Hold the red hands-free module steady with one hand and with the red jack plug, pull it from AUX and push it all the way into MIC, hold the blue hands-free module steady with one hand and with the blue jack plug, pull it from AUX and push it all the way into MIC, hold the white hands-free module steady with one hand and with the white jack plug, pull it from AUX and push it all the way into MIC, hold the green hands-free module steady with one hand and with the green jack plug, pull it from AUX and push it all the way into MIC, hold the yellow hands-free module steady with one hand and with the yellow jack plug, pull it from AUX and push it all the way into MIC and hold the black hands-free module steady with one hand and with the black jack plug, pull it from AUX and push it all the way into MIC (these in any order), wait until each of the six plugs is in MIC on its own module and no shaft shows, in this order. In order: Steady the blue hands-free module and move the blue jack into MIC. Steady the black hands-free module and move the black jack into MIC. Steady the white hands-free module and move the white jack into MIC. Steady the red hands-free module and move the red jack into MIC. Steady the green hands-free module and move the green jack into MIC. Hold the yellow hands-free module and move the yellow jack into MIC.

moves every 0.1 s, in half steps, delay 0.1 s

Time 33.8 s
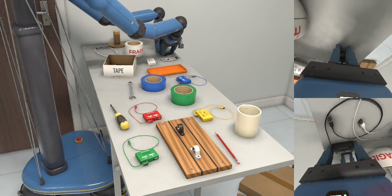C529 R528655677473588538418500442064e484597602 L518657689503600496581500558022e439597668

L505500493
hold
hold
L501500498
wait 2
L502500494
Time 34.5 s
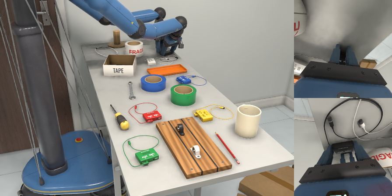C529 R528655677473588538419500442064e484597602 L519657688503600496581500558022e440596668

L506500490
L510500487
L510500485
L510500485
L511500483
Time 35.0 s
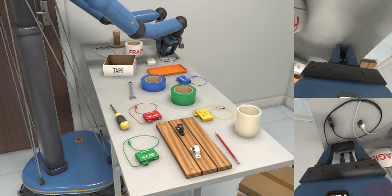C529 R528655677473588538419500442064e484597602 L520657686503600497581500558022e441595667

hold
L505500491
L500500500
L493500506
L493500506
